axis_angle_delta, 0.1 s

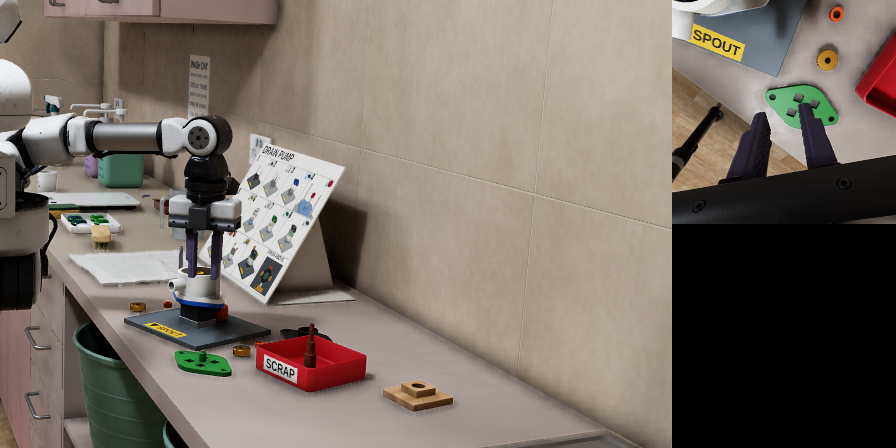R 585 80 1056, 1 0 -100, 77 -63 0, 27. Base. Camera -60 -1390 1434, 51 84 -18, 86 -51 6

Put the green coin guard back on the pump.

position: -1.4 -3.7 -3.5; rotation: -0.92 0.40 -0.03 0.3; gripper: 2.3
